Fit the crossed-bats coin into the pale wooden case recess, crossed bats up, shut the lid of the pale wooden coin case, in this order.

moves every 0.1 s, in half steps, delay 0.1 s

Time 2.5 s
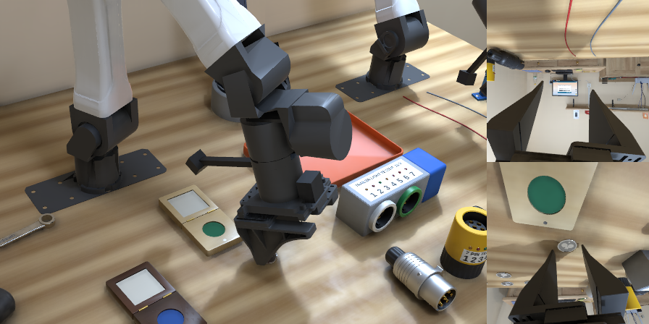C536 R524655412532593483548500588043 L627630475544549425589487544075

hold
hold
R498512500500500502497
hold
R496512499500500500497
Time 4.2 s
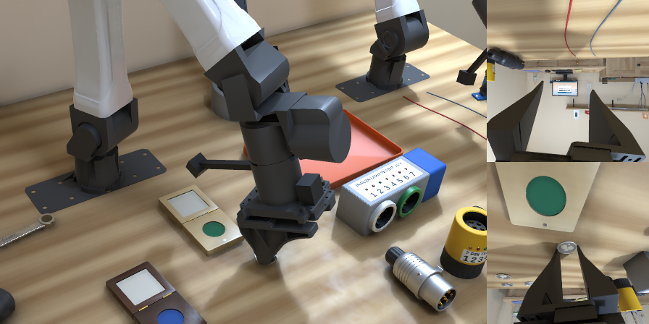C536 R523654413531593483549500587029 L627630475544549425589487544075

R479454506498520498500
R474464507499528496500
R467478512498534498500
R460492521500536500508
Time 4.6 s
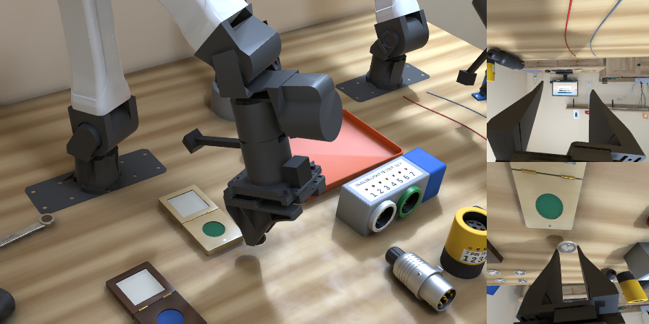C536 R519647415529593478562499579030 L627630475544549425589487544075

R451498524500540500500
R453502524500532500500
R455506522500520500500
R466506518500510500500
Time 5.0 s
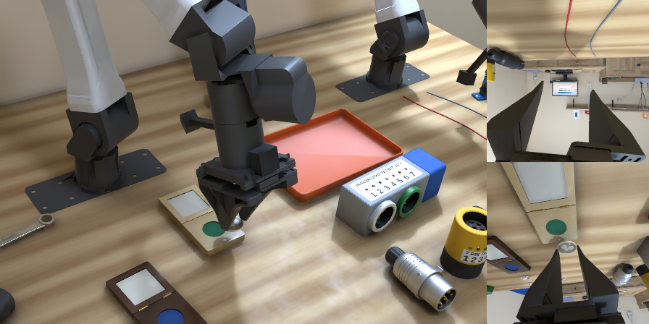C536 R510647419523593473578499562029 L627630475544549425589487544075

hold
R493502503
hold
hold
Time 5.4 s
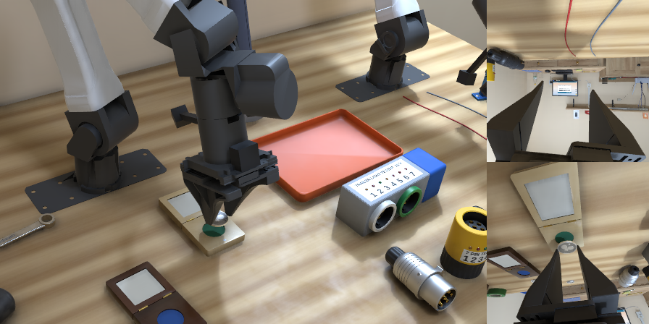C536 R507648421522593472580499560029 L627630475544549425589487544075

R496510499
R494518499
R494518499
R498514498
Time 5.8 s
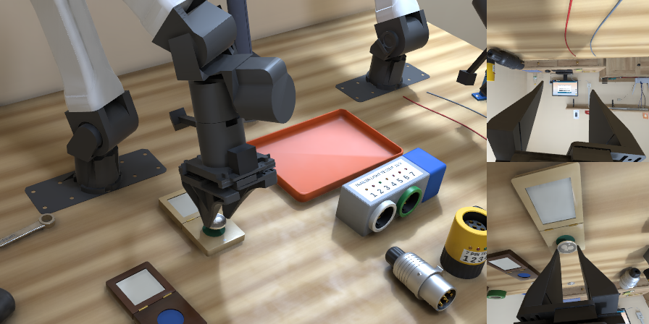C536 R506650421522594473580499560029 L627630475544549425589487544075

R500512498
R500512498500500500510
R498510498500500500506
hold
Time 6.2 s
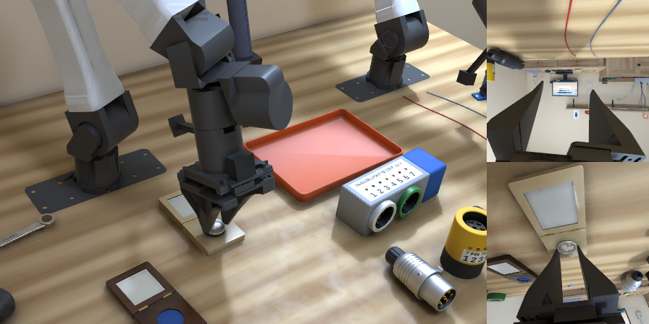C536 R506652421522593472580499560038 L627630475544549425589487544075

R498506500500500502500
R498504500
R496494499
R496484499
R498482500
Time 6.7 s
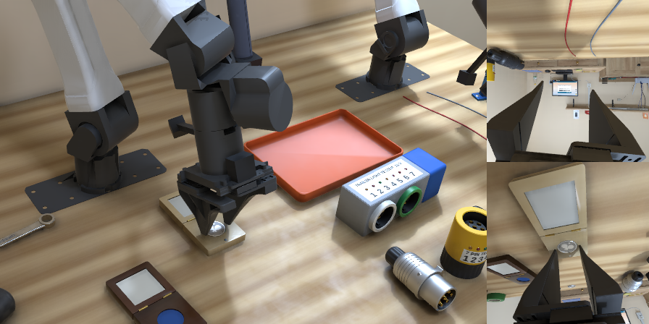C536 R505651421522594472580499560035 L627630475544549425589487544075

hold
hold
hold
R486494520498500500512
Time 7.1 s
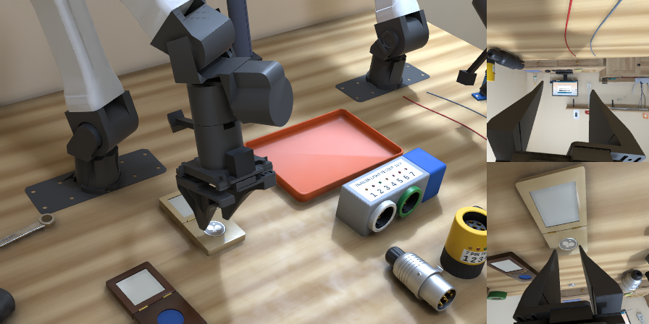C536 R505650421521594472580499560035 L627630475544549425589487544075

R469494545500500500525
R454498561
R450504564501500504515
R447506566501502506500
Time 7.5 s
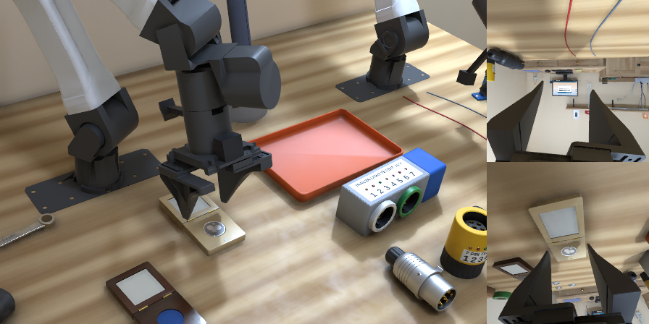C536 R500649430522594473580499560070 L627630475544549425589487544075

R450508560
R465506538
R483504513500500502500
hold
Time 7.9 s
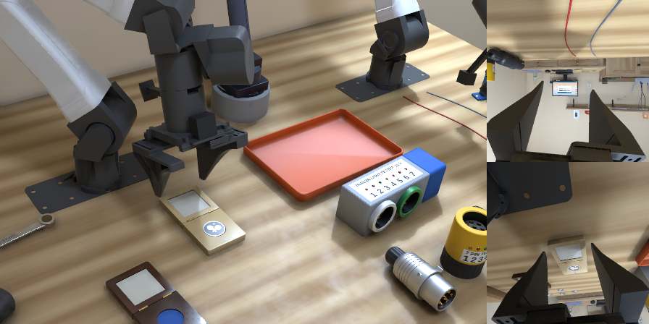C536 R492650440520594473580500560072 L627630475544549425589487544075

hold
R496510501
R496520501502500500497
R496526499
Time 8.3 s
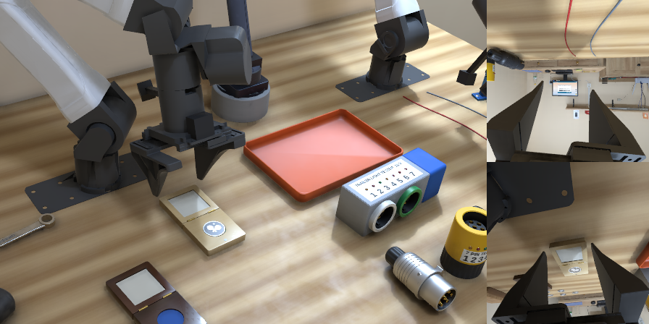C536 R492652440519595474580500560069 L627630475544549425589487544075

R500524500
R502516500
hold
hold
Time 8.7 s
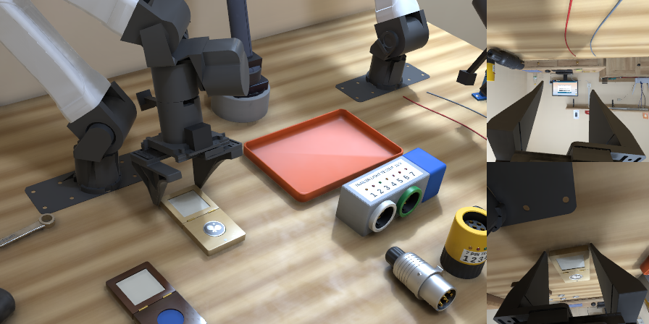C536 R492655440520595474580500560069 L627630475544549425589487544075

R498502500500500500497
R498502500500500502496
R498504500500500502497
hold
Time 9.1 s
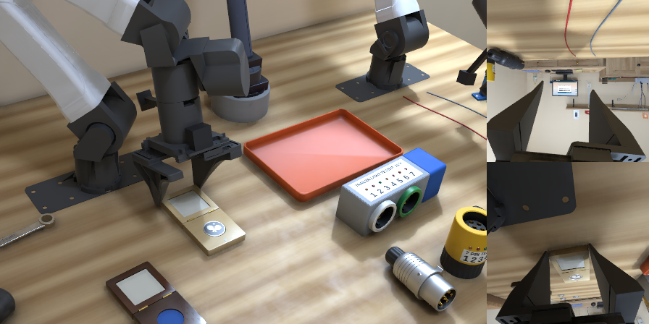C536 R492655440520595474580500560063 L627630475544549425589487544075

R498502500500500500497
hold
R498504500
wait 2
R501482496492500497496
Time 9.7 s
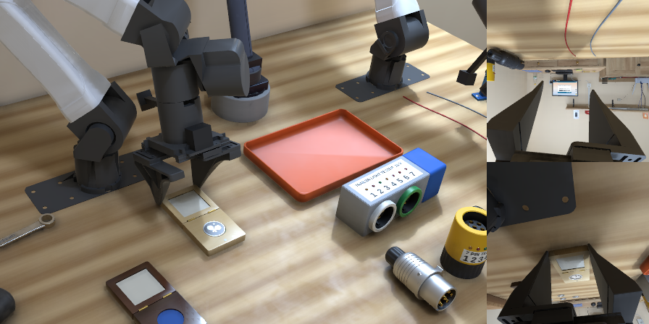C536 R492654440520594474580499560062 L627630475544549425589487544075

R503464494485500491509
R508450489481500484500
R515446486477500480500
R517446485471502478500
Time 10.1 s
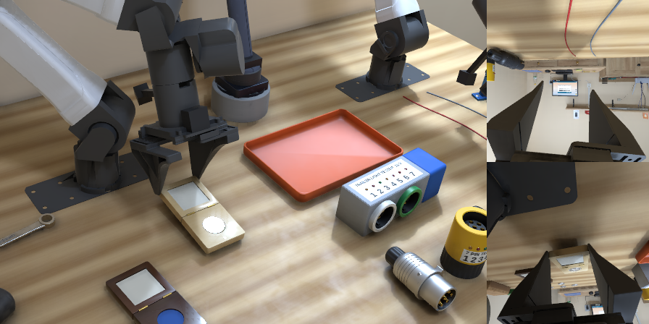C536 R492647439527589464580500560062 L627630475544549425589487544075

R519450485473500479509
R512462488497500495500
R508474491521502516500
R508480491536502525500
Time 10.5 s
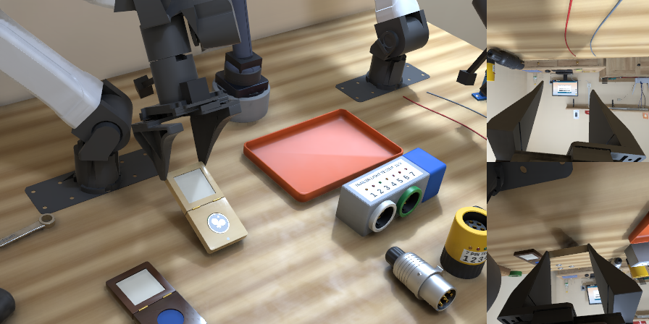C536 R494640437528588461580501560062 L627630475544549425589487544075

R510486492542500528500
R510490490544500528500
R510490490541500530500
R510492488541500532500
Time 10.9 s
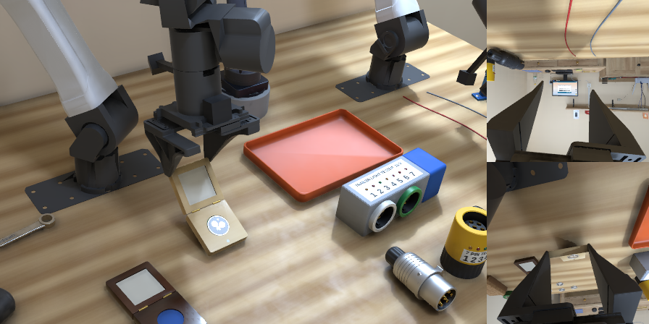C536 R496638435508599489580500560062 L627630475544549425589487544075

R510494488541500532500
R513494486541502530500
R515498484541502530500
R515502483543500530500
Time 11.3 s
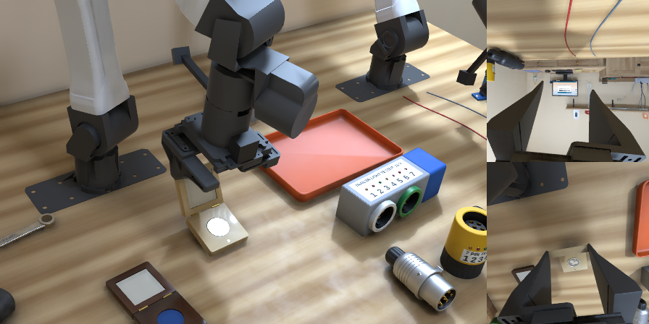C536 R498637432487598517580501560062 L627630475544549425589487544075

R515504483543500530500
R515506483541500530500
R515506484538500527500
R508504489525500519500
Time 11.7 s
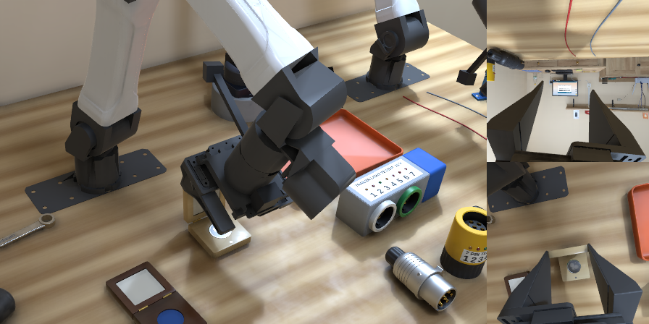C536 R501639429468584543580500560062 L627630475544549425589487544075

hold
hold
hold
R500510500
R500520498
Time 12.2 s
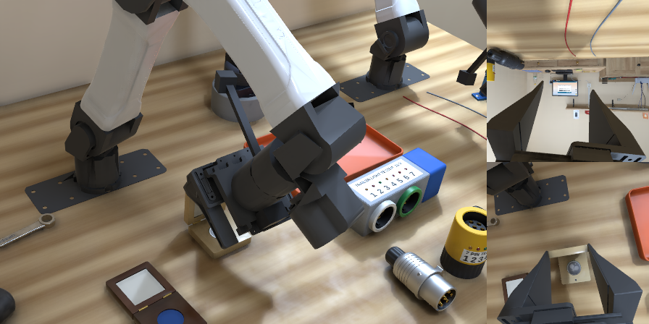C536 R501639428465581546580501560062 L627630475544549425589487544075

R508522489500502498500
R518522477
R529524463495500495500
R539530454492498490500
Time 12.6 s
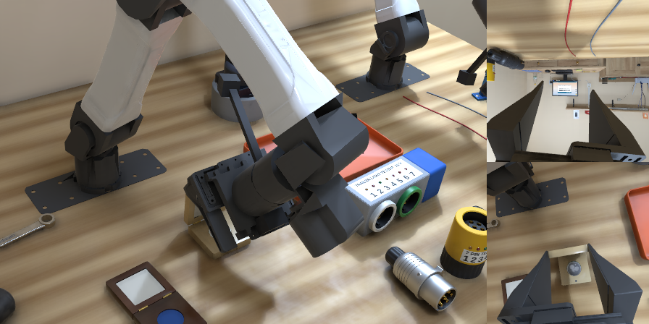C536 R502639427463579549581501559062 L627630475544549425589487544075

R542542451486498485509
R539552452483500483500
R532558459475500479500
R526562468472498477500
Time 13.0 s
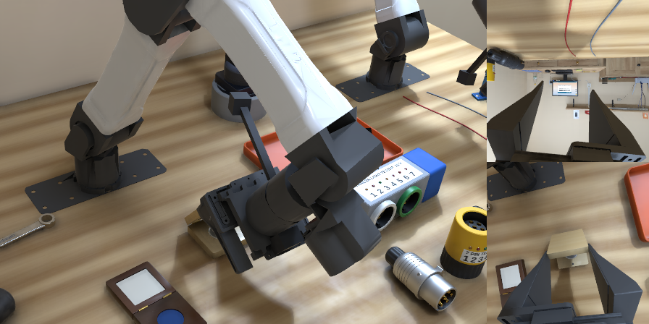C536 R507645420469585542581501559062 L627630475544549425589487544075

R518554477472498477500
R513540482473500479500
R510524490479500484500
R507514493484500489500
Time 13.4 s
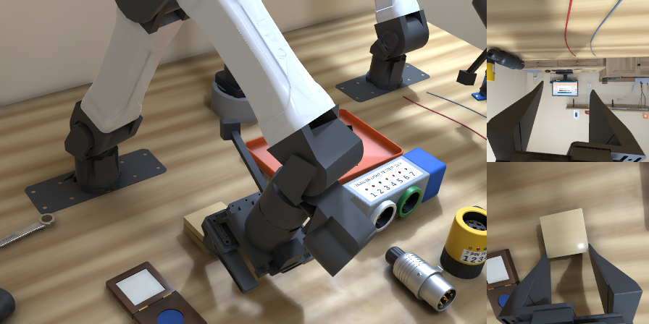C536 R509652417479594528580500559062 L627630475544549425589487544075

hold
R505506495495498495500
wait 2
R505504495496498497513
R507502495
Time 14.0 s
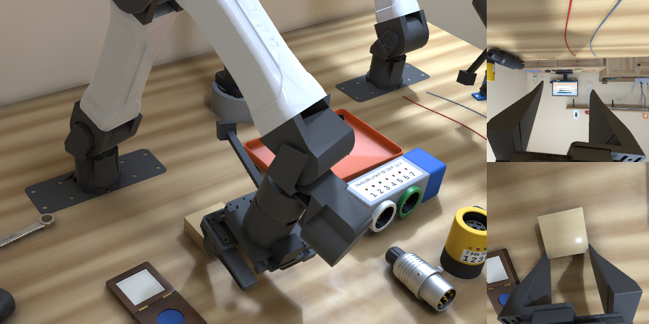C536 R509653417481595525581500559062 L627630475544549425589487544075

R505492495
R503480494493500495500
R498460502484500487500
R492444511473498479500
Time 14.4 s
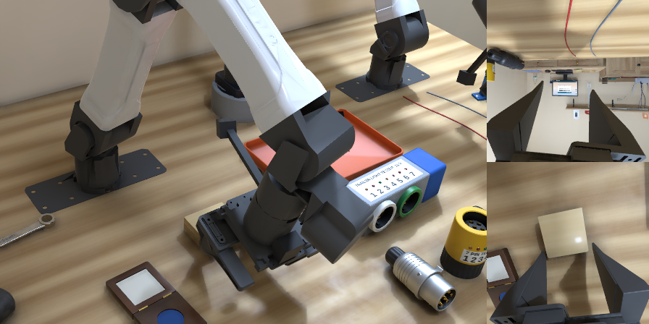C536 R509651417483596523581500559075 L627630475544549425589487544075

R484434519468498476500
R483434523466500475500
R483436523466500475500
R482442521469500478500
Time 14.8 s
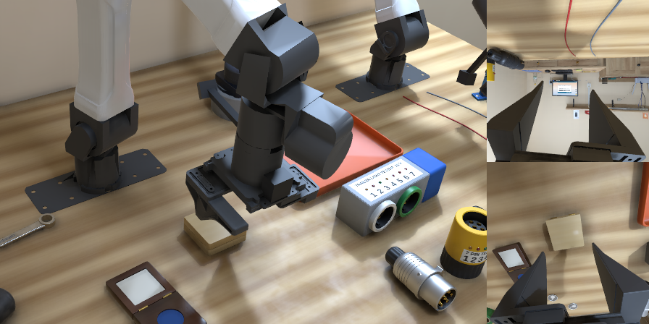C536 R507637421500600501580500560075 L627630475544549425589487544075

R487462514480500486500
hold
hold
hold
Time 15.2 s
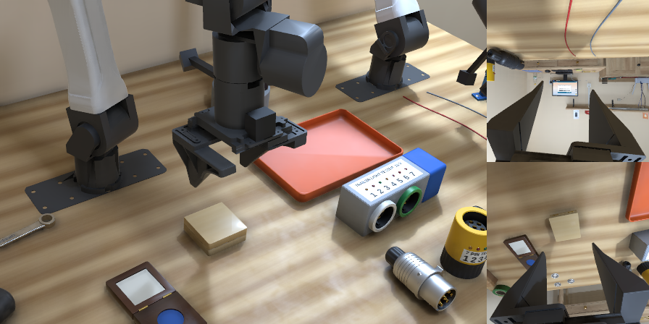C536 R506631423509599490580499560075 L627630475544549425589487544075

hold
hold
hold
hold
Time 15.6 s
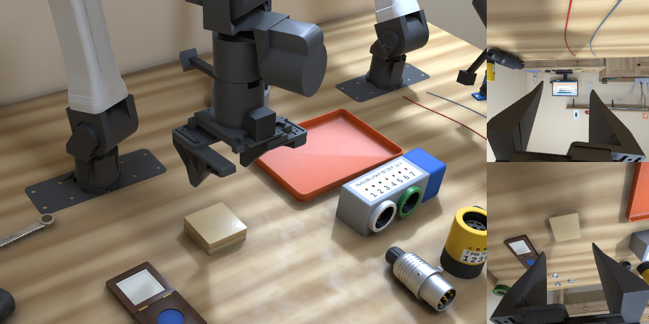C536 R506631423509599490580499560075 L627630475544549425589487544075

hold
hold
hold
hold
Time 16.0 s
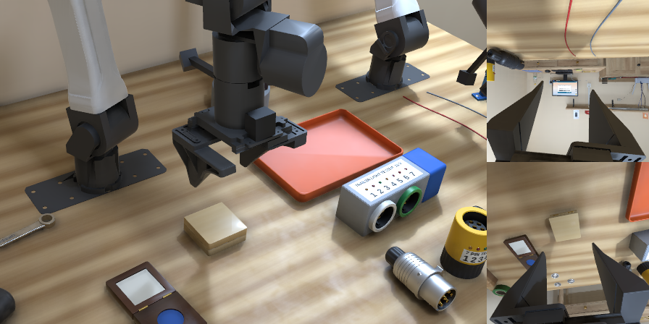C536 R506631423509599490580499560075 L627630475544549425589487544075

done
